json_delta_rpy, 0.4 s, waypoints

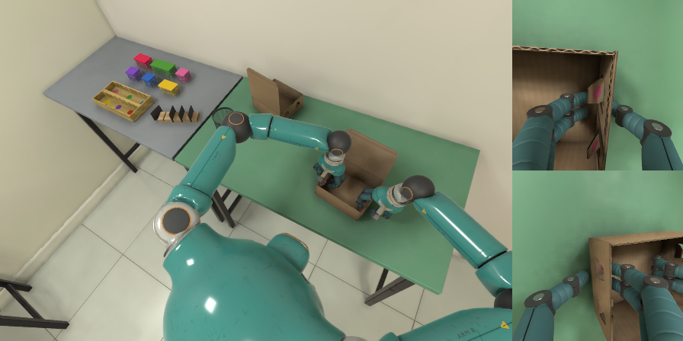R 467 -93 940, 2 35 -94, 4 93 35, 23, tips 0 -21 146, 12 19 146, -12 19 147. L 491 73 920, 2 7 -100, 4 100 7, 24, tips 0 21 145, 12 -20 146, -12 -20 147. Base. Camera 9 -126 1811, 35 41 -84, 62 -77 -13

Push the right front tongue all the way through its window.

{"right": {"position": {"x": 1.6, "y": 1.2, "z": -4.0}, "rotation": {"roll": 0.1, "pitch": -0.2, "yaw": 0.0}, "grip": 0.20, "thumb": {"thumb_x": 0.0, "thumb_y": -0.2, "thumb_z": -0.1}, "index": {"index_x": 0.0, "index_y": 3.1, "index_z": 1.6}, "middle": {"middle_x": 0.0, "middle_y": -0.1, "middle_z": -0.2}}, "left": {"position": {"x": -0.4, "y": 0.7, "z": -6.3}, "rotation": {"roll": 0.2, "pitch": 0.1, "yaw": 0.0}, "grip": 0.22, "thumb": {"thumb_x": 0.0, "thumb_y": -0.5, "thumb_z": 0.4}, "index": {"index_x": 0.0, "index_y": -4.8, "index_z": 1.5}, "middle": {"middle_x": 0.0, "middle_y": -3.2, "middle_z": 1.3}}, "base": {"forward": -0.2, "left": 0.1, "turn_left": 0.0}}
